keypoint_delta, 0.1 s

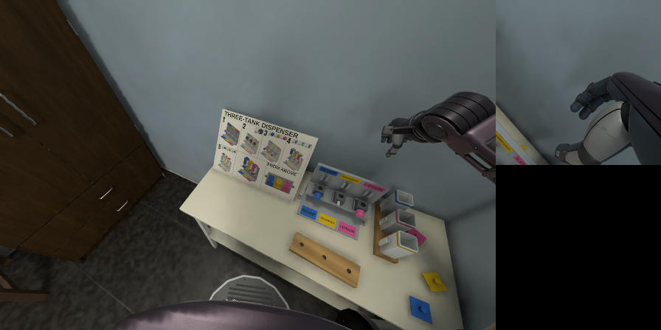R 387 354 340, 15 99 1, 30 -5 95, 39, tips 13 14 105, 20 65 105, 5 65 106, -8 34 55, -18 33 50. Base. Head 7 52. Camera 729, 0 79 61, 100 0 0

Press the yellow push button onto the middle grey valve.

R501500498498500497501499506t500500500m500500500r500500500l500500499 B485455500
